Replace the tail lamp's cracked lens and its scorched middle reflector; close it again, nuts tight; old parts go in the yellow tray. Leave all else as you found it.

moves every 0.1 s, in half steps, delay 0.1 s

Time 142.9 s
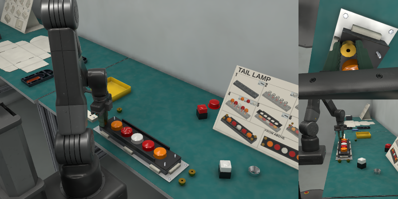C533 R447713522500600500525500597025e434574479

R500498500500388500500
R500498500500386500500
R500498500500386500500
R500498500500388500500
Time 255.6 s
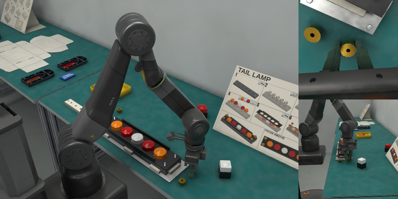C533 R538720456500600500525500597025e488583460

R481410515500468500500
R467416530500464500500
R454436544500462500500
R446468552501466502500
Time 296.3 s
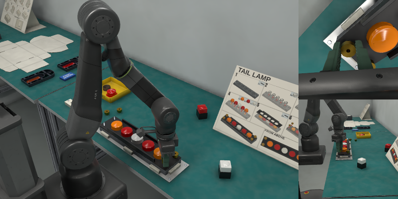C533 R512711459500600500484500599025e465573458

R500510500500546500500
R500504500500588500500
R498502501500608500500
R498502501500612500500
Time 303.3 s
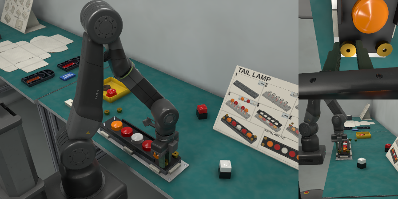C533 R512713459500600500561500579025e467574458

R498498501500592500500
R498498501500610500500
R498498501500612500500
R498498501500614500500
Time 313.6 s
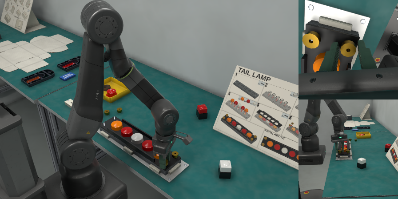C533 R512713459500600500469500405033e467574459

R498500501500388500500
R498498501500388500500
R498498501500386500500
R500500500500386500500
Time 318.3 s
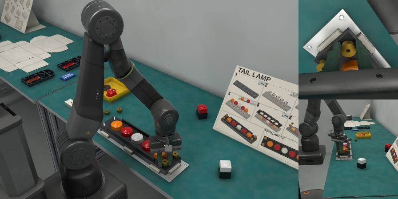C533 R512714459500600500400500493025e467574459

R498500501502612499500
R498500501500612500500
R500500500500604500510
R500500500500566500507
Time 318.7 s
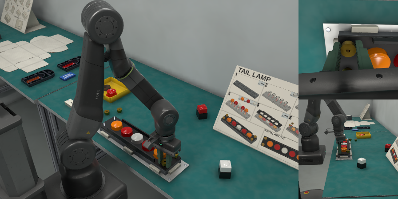C533 R512714459500600500427500569025e467574459

R500500500500526500500
hold
R498498501500492500500
R498498501500452500500
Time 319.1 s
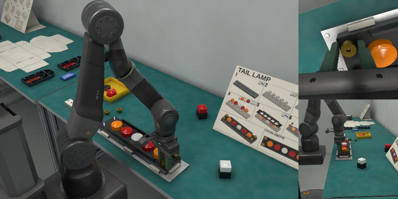C533 R512714459500600500441500581032e467574459

R498498501500412500500
R500500500500392500500
R500500500500388500500
R500500500500388500500
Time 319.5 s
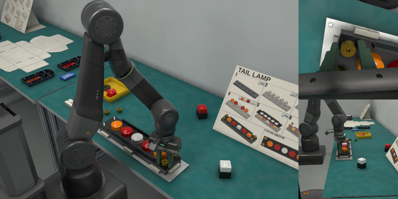C533 R512714459500600500405500531032e467574459

R498500501500388500500
R498500501500386500500
R498498501500386500500
R500498500500388500500
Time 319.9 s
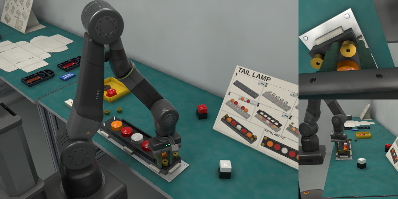C533 R512714459500600500419500441032e467574459

R500500500500388500500
R498500501500388500500
R498500501500388500500
R498498501500388500500
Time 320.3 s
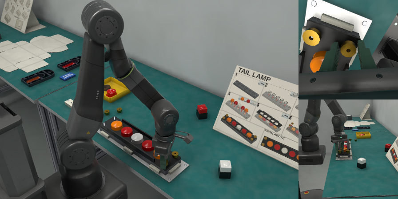C533 R512714459500600500489500401032e467574459

R500498500500388500500
R500500500500388500500
R499500498500388500500
R498500499500386500500
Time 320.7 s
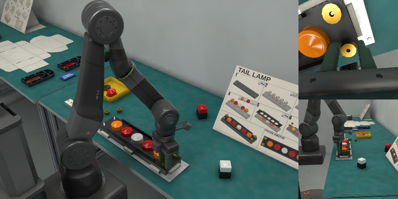C533 R512714459500600500558500419032e467574459

R498498501499386498500
R498500501499388498500
R500500500500388500500
R500500500500388500500
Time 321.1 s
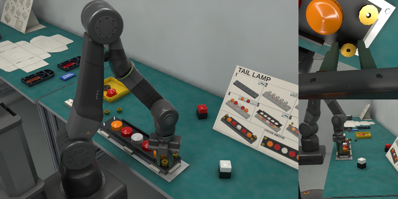C533 R512714459500600500600500499032e467574459

R500498500500388500500
R498498501500388500500
R498500501500388500500
R498500501500388500500
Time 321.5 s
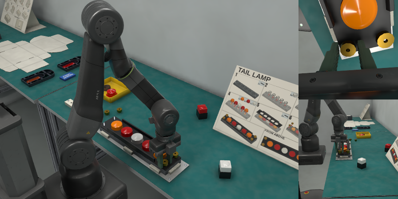C533 R512714459500600500575500566032e467574459

R498500501500394500500
R500498500500434500500
R500498500500476500500
hold
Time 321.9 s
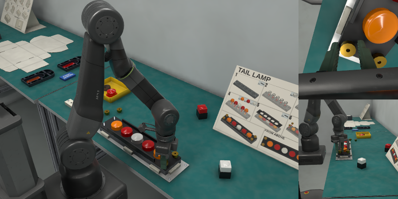C533 R512714459499600500524500597032e467574459

R498500501501500498468
hold
R498500499500500500500
hold
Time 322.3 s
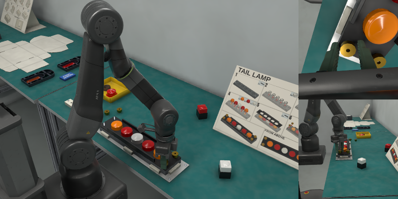C533 R512714459500600500524500597032e467574459

hold
hold
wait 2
R500500500500544500500
R500500500500590500500
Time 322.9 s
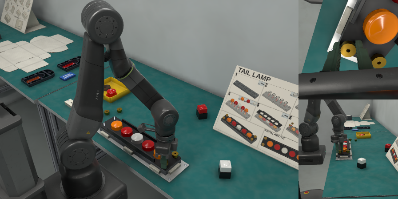C533 R512714459500600500535500594025e467574459

R500500500500606500500
R500500500500606500500
R500500500500606500500
R500500500500608500500
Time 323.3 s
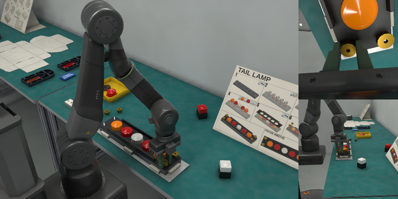C533 R512714459500600500587500550025e467574459

R500500500500608500500
R500500500500606500500
R500500500500606500500
R498500501500608500500
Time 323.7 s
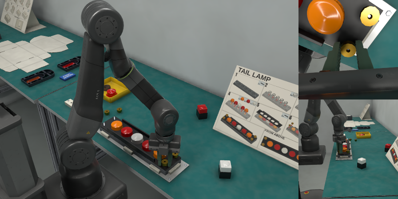C533 R512714459500600500596500473025e467574459

R498500501500608500500
R498500501502608499500
R498500501502606499500
R498500501500606500500
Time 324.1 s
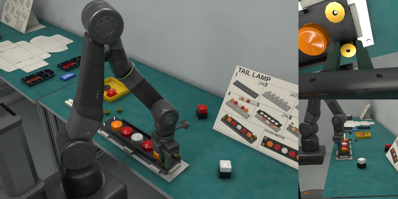C533 R512714459500600500548500412025e467574459

R498500501501608502500
R498500501502608499500
R498500501502606499500
R498500501502606499500
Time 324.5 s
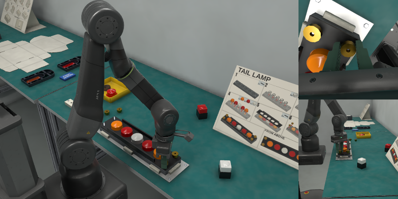C533 R512714459500600500471500404025e467574459

R498500501502608499500
R498500501502608499500
R498500501502608499500
R498500501502608499500
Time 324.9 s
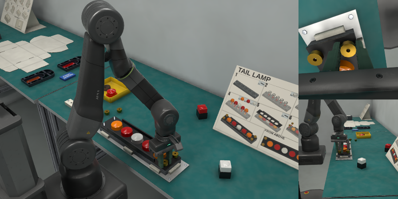C533 R512714459500600499407500463025e467574459

R498500501502608499500
R498500501500608500500
R500498500500608500500
R498498501500600500500
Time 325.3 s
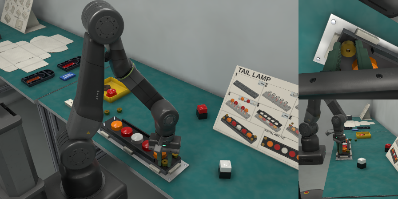C533 R512714459500600500405500531024e467574459

R500500500500564500500
hold
R500500500500506500500
hold
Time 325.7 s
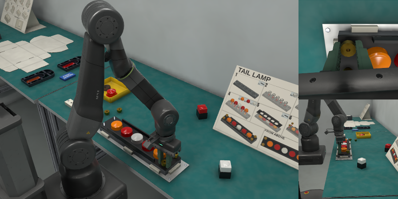C533 R512714459500600500422500563024e467574459

R500500500500508500500
R500500500500532500500
R500498500500554500500
R500498500500542500500
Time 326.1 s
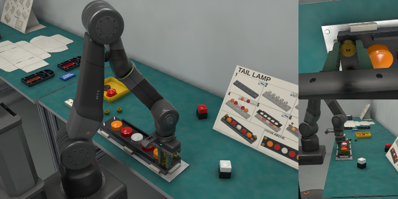C533 R512714459500600500432500573026e467574459

R498500501500518500500
hold
hold
R498500501500502500511
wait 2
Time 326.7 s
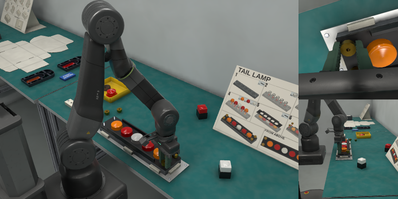C533 R512714459500600500442500582025e467574459

hold
hold
hold
R500494500
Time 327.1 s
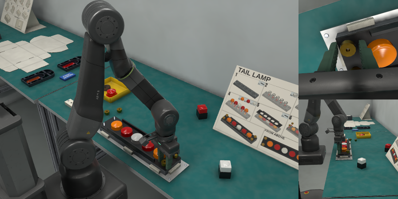C533 R512714459500600500442500582036e468574459

R499476498
R497458503500494500504
R483454528500464500500
R468462557500432500500
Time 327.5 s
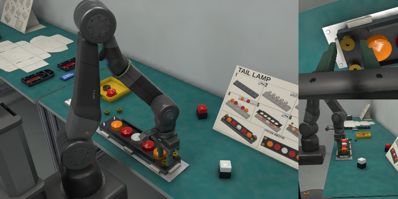C533 R512708460500600500439500579040e462572457

R458474580500414500500
R453484592500408500500
R448490597500408500500
R448492599501410502500
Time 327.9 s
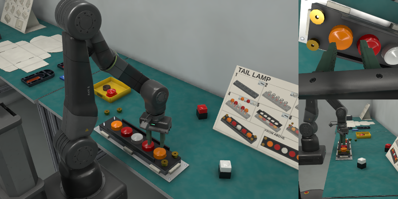C533 R503703478500600499404501527040e451570457

R448494599502412501500
R448498599502414501500
R448500597502414501500
R448500599501414502500
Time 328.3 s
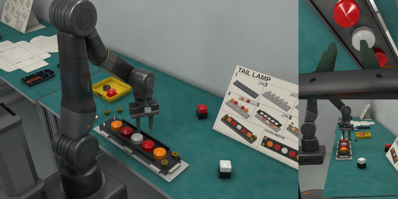C533 R490702501500600500410500456040e447570464

R448500599501414502500
R448502599502414501500
R448504599502414501500
R448506599500412500500
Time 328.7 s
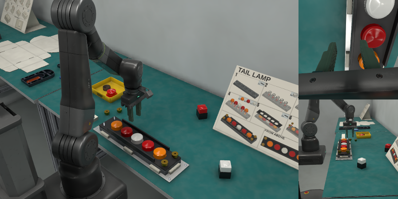C533 R479702522500600500454500411040e445572474

R448508599500410500500
R448512599502408501500
R450516597502404501500
R451522594501402502500
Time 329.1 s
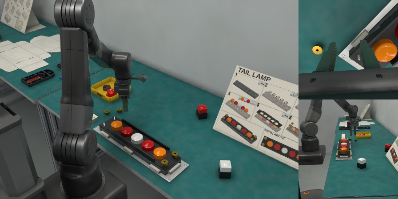C533 R470704541501600500512500401040e443575484

R457532584501404502500
R465540568502412501500
R478540541502432499500
R489532520500454500500
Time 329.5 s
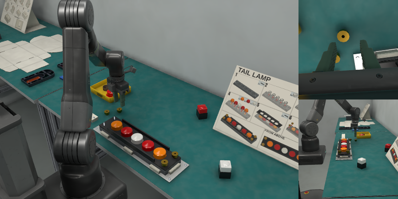C533 R461712558500600500575499434040e440584501

R497520505500478500500
R500508500502494501500
hold
R501500498500500500500
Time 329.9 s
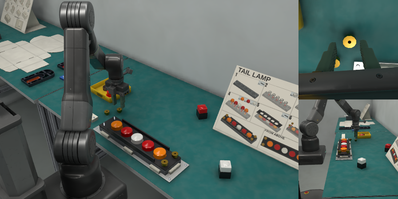C533 R460715560500600500581500442040e440585504

hold
hold
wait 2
R501498496
R502496493
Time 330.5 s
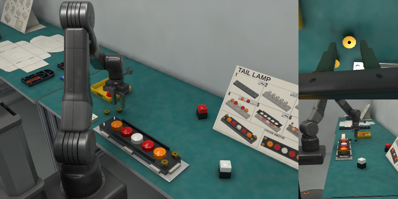C533 R460716559500600500581500442040e440585504

hold
hold
hold
R499522498
R501544498
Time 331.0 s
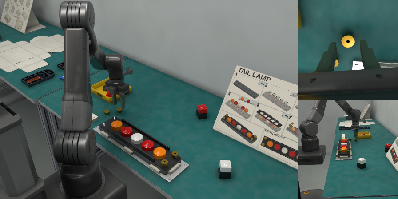C533 R461715559500600500581500442040e440585503

R502542499
R501524498
R499508498
hold
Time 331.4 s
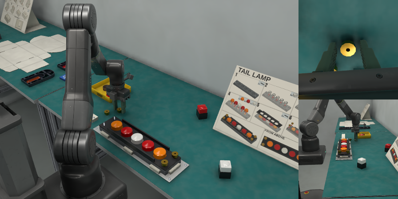C533 R461723559500600500581500442040e441589509

hold
R501498498500500500460
hold
hold
hold
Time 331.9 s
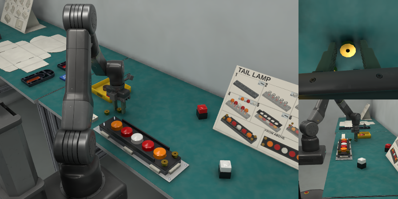C533 R461723559500600499581500442028e441589509

hold
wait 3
R499496498
R499490498502496499500
R499476496502468499500
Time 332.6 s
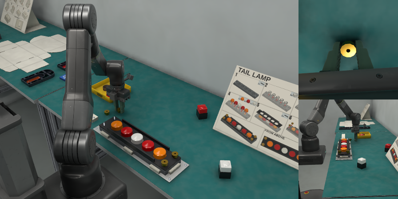C533 R461723559500600500581500442025e441589509

R499462496500438500500
R500452494500416500500
R500448494500402500500
R499446490500396500500
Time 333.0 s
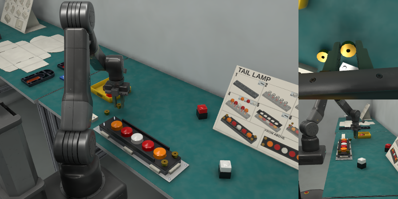C533 R461713558500600500600500497025e440584502

R499450488500396500500
R498454484500394500500
R499458482500394500500
R498462478500394500500
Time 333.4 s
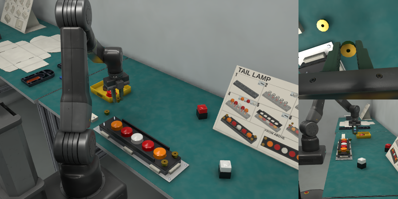C533 R460703556500600500573500568025e439579493

R498466471500396500500
R497472466500396500500
R495480458500394500500
R495488452500394500500
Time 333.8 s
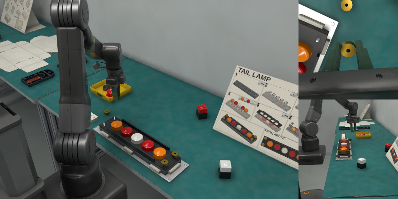C533 R460698549500600500504500600025e439576484

R493496446500396500500
R495502445500396500500
R494506448500396500500
R496510455500402500500
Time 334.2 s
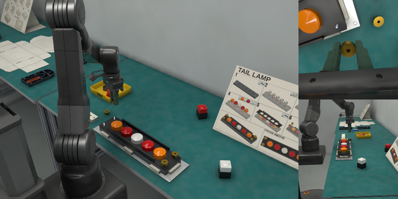C533 R459698539500600500440500580025e438573478

R497512466500412500500
R498514478500434500500
R499514488500456500500
R499510496500478500500
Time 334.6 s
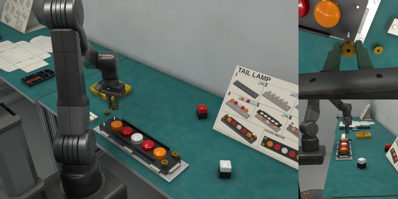C533 R458701533500600500406500535025e438572475

hold
R500502500
hold
hold
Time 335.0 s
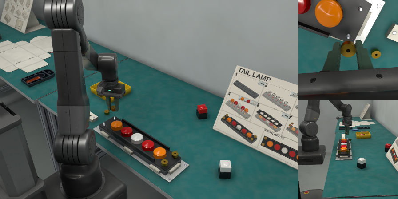C533 R458702533500600500404501529025e438573476

hold
R501524498
R499546498
R499540498
R500520500
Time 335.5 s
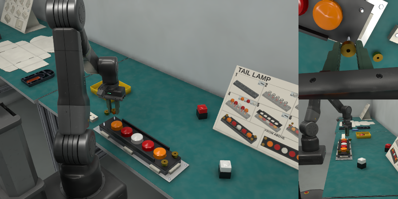C533 R458707532500600499404501529025e438574481

R501512498
R501512498
R499508498
hold
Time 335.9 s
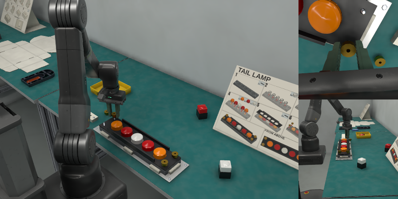C533 R458711532500600500404500529025e438575484

hold
hold
R502506499
R502512499501506502500
R499510498501544502500
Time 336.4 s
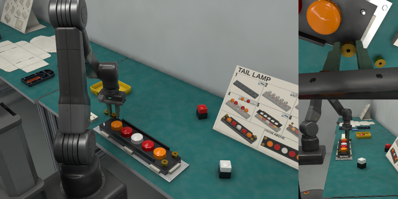C533 R458712533500600500404500529025e438576485

R500504500500588500500
R500504500500608500500
R500504500500612500500
R500504500500614500500
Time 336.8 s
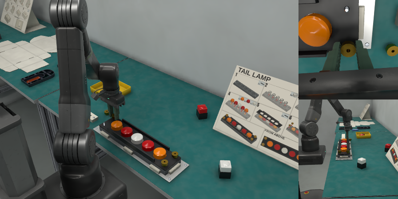C533 R457713533500600500432500573025e438576486

R500504500500614500500
R500504500500614500500
R500504500500614500500
R502504499500614500500
